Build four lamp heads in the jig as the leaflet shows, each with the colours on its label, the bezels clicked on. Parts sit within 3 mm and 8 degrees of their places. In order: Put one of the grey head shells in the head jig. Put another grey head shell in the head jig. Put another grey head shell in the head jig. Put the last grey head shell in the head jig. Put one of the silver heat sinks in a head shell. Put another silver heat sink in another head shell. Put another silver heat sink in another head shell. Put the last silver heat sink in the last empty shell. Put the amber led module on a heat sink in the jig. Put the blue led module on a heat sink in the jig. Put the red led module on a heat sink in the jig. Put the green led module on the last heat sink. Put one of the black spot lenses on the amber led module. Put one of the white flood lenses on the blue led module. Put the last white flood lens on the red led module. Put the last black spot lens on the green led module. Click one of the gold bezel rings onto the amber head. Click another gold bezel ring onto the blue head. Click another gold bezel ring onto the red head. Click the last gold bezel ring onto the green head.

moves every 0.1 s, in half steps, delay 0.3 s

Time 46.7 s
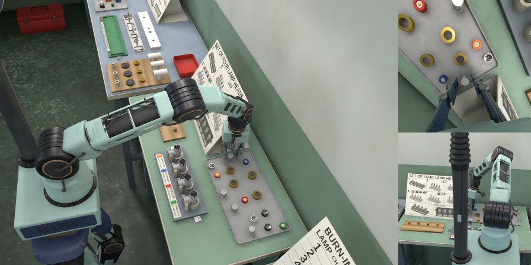C547 R546782487500599510400500502040e499659430

hold
hold
hold
hold
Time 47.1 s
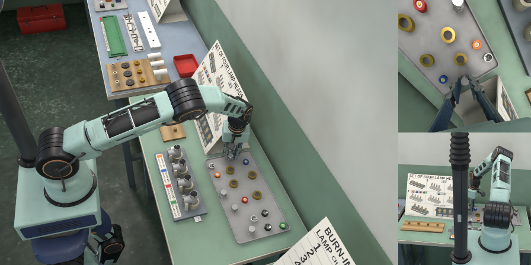C547 R546782487500599510400500502023e499659429

hold
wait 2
R501488498
R499474496500502500500
R487460493500510500500
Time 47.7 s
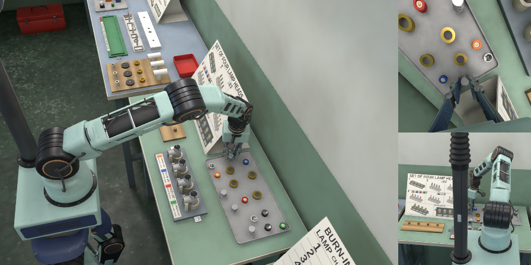C547 R546782487500599510400500502023e499659429

R471456492499518502500
R453460492499526502500
R442470491499532502500
R440476493498534499500
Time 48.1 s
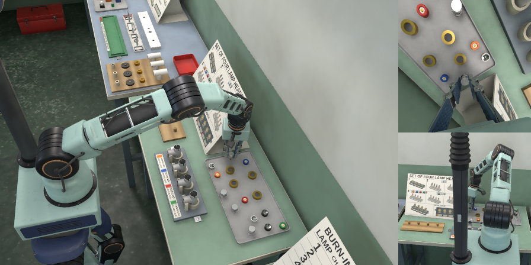C547 R545777487501599511400500506023e497655428

R443476496498536501500
R446476500499536502500
R448478501499534502500
R448480501500534500500
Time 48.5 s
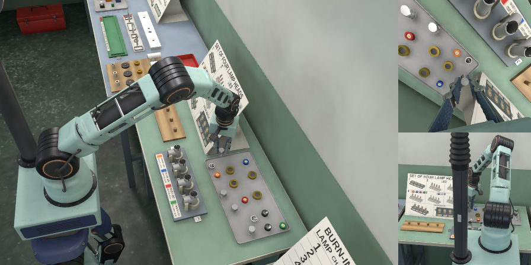C547 R533770485503599510404500528023e489641429

R448480503500534500500e461464517
R447480505498534501500e459468516
R448480503498534501500
R445480504499534502500
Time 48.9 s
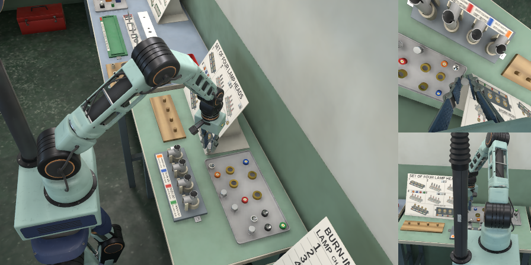C547 R522765485506599509415500553023e480631433

R441478505500534500500
R434480506498534499500
R431484505498532499500
R435494504499522502500
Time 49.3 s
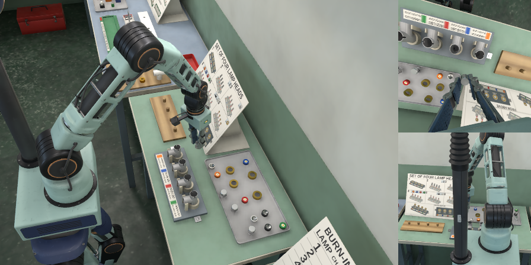C547 R510760486508599507432500573023e470624437

R446504502499512502500
R468514502499506502500
R487520501
R498516499
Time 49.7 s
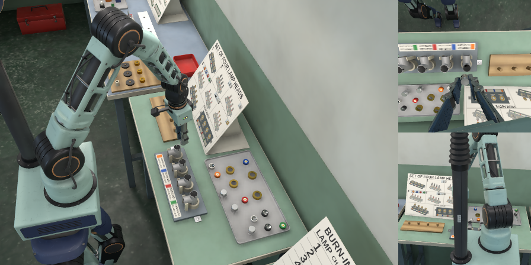C547 R495757487509599505450500586023e459618441

R502508501
hold
R500500500
hold
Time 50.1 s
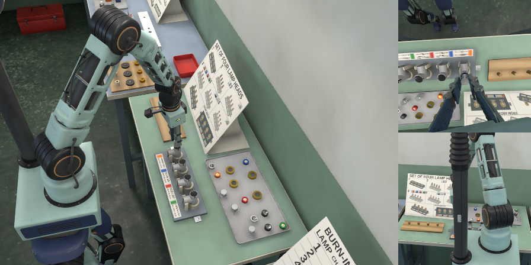C547 R491761487509600505452500588023e458619444

hold
R500502500
R500506500
R499510502
R499512502501500498500
R500510500
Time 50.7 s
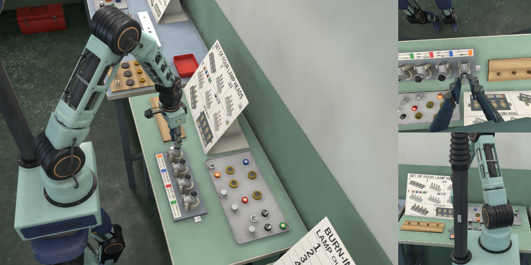C547 R491761487509600505452500588023e458619445

R500510500
R500510500
R500510500
R500510500
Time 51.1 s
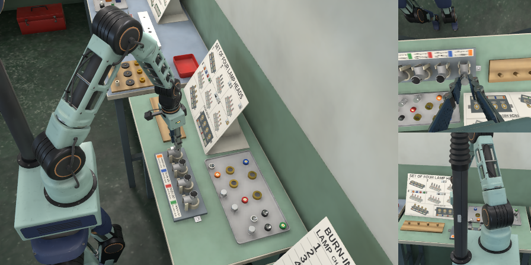C547 R491763488509599505452500588023e458620446

R500510500
R500508500
hold
hold
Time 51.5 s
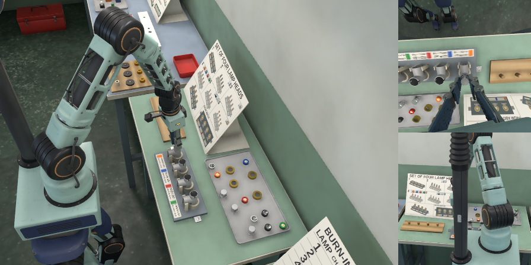C547 R491766488509599505452500588023e459621447

hold
R500500500500500500517
hold
hold
hold
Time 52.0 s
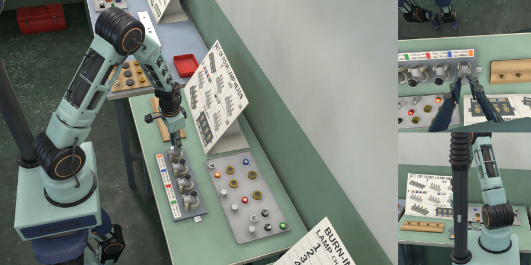C547 R491767488509599505452500588023e460622448

hold
hold
hold
hold
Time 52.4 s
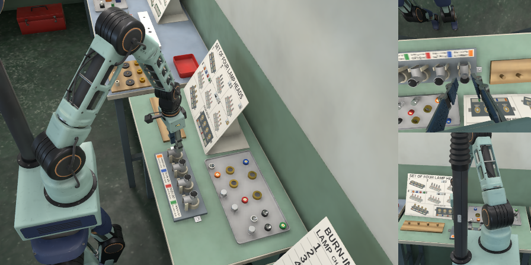C547 R491767488509599505452500588040e460622448

R500496500
R502492499
R508482492499502502500
R519476484
R541482463499504502500
R562496444499508504500
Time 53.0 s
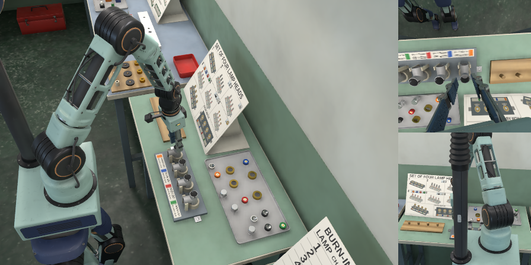C547 R492765487509599505453500588040e460621446

R575504433498510506500
R573508432497512505500
R574512430497512505500
R573516432497512503500
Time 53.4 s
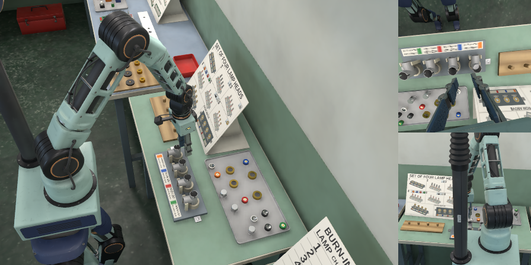C547 R504763476506600504457499590040e466621438

R574520430497512503500
R573522434499510504500
R573524434499510504500
R566526439497508503500
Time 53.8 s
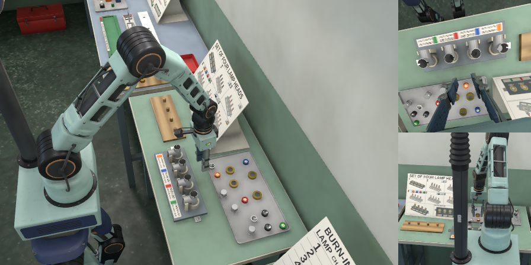C547 R518766463503600501465500594040e474625431

R554528450498506501500
R538530466
R519528482
R508522494
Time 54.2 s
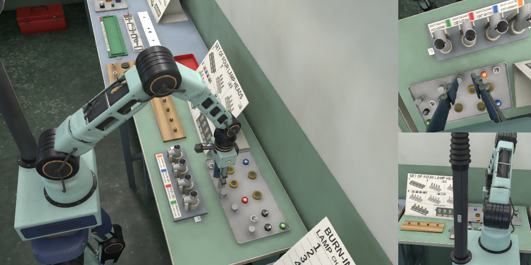C547 R533771449500600500471500596040e484632424

R500514500
R500506500
R500502500
hold
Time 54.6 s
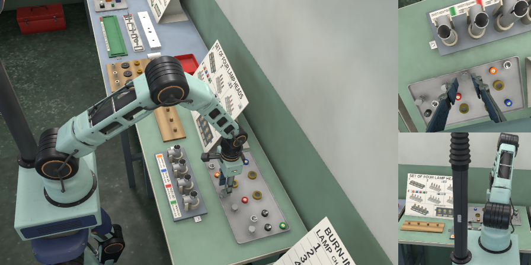C547 R537776445500600500472500596040e488638422

hold
R500510500
R500520500
R500522500
R500518500
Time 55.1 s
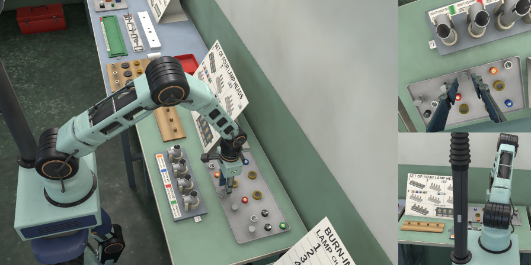C547 R537777445500600500472500596040e489638422

R501510498
R500506500
hold
hold
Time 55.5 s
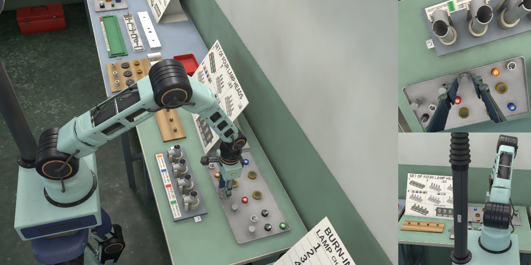C547 R537781445500600500472500596040e490641423

R500500500500500500473
hold
hold
hold
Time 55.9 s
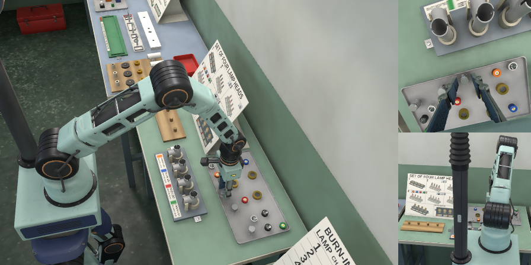C547 R537782445500600500472500596040e491642423

hold
hold
hold
hold
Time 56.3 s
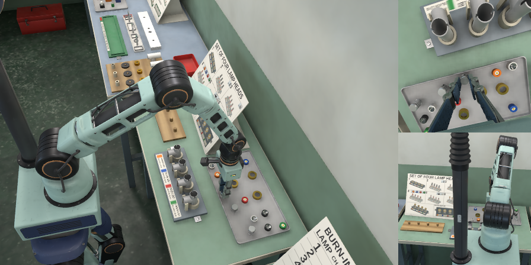C547 R537782445500600500472500596023e491642423

R500488500
R498474499
R490462506
R480454513e477466494
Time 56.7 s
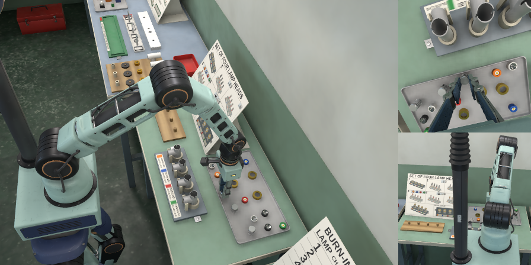C547 R537782445500600500472500596023e491642423

R460448527
R440446538
R428448545
R426450547
